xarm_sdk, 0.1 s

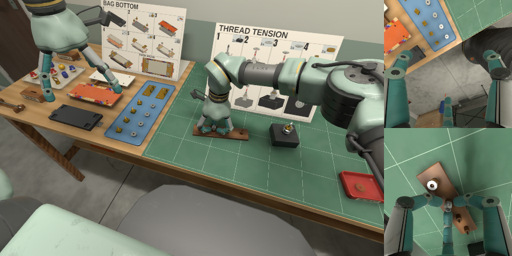R 519 87 823, 0 0 -100, 67 -74 0, 24, tips 0 -20 133, 18 10 133, -17 10 133. L 360 379 1070, 0 0 -100, 0 -100 0, 142, tips 0 82 147, 71 -41 147, -71 -41 147. Base. Camera 98 28 1332, 60 20 -77, 32 -95 0
right.set_servo_cartesian([519.4, 87.5, 822.9, 179.9, 0.0, 42.1])
right.set_gripper_position(144)
right.move_thumb(0.0, -19.9, 132.8)
right.move_index(17.5, 9.9, 133.0)
right.move_middle(-17.4, 9.9, 132.7)
left.set_servo_cartesian([360.2, 378.9, 1070.2, 179.9, 0.1, 0.0])
left.set_gripper_position(850)
left.move_thumb(0.0, 82.0, 146.6)
left.move_index(71.1, -41.0, 146.5)
left.move_middle(-71.1, -41.0, 146.5)
base.move(0.0, 0.0, 0.0)

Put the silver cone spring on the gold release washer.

right.set_servo_cartesian([519.5, 87.5, 823.2, 179.9, 0.0, 42.1])
right.set_gripper_position(108)
right.move_thumb(0.0, -14.9, 132.8)
right.move_index(12.5, 6.9, 133.0)
right.move_middle(-13.4, 7.9, 132.7)
left.set_servo_cartesian([360.3, 378.6, 1070.4, 179.9, 0.1, 0.0])
base.move(-0.1, 0.0, 0.0)
